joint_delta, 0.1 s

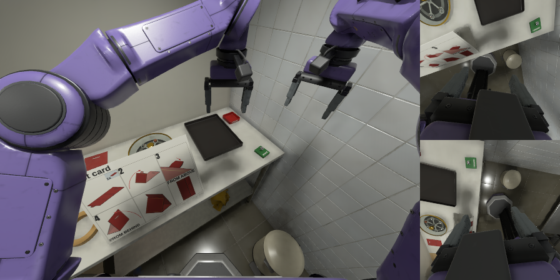R joints 164 -16 -23 83 55 -107 54, 492 -285 441, 0 0 -100, -64 -77 0, 94. L joints 133 -3 73 53 90 127 -171, 495 -47 437, 0 0 -100, 0 -100 0, 94. Torso joints 804. Base. Head 0 46. Camera 133 0 671, 70 0 -72, 0 -100 0

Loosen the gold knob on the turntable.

R506498500506500501498500 L503504503509501498507500 B544500500 E499499
